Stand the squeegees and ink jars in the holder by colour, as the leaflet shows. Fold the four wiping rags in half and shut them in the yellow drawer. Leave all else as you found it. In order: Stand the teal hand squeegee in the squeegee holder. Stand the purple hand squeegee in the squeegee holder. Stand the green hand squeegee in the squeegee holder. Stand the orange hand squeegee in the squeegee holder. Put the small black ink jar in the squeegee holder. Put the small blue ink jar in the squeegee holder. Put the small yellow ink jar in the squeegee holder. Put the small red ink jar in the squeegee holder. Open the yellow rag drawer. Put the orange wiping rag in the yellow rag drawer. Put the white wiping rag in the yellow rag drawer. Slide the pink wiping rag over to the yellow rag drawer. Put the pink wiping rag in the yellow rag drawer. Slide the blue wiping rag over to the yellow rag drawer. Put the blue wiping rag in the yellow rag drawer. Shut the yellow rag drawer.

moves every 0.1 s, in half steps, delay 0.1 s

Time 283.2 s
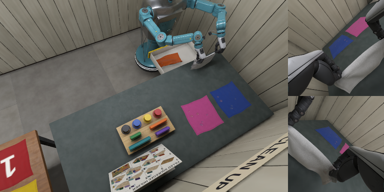C565 R634771460501600499548498412000t516532624i521546624m505546625e552747493 L675765482501600498451502587000t514462622i521456623m504452624e682733573

B439488501
B442489501
B447490501
L502502498 B455491501
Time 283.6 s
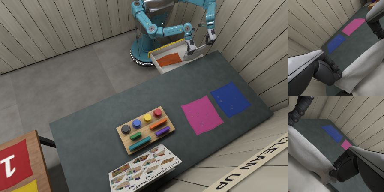C565 R616771481501600498549498413000t516532624i521546624m505546625e535747514 L658765503501600498451502587000t514462622i521456623m504452624e664734594

B464493501
B475495501
B488498500
hold
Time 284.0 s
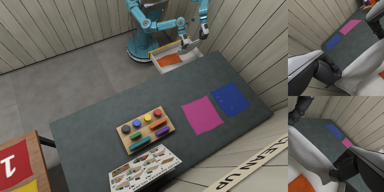C565 R606771494501600498549498413000t516532624i521546624m505546625e525747527 L647765517501600498451502587000t514462622i521456623m504452624e654734608

hold
hold
hold
hold
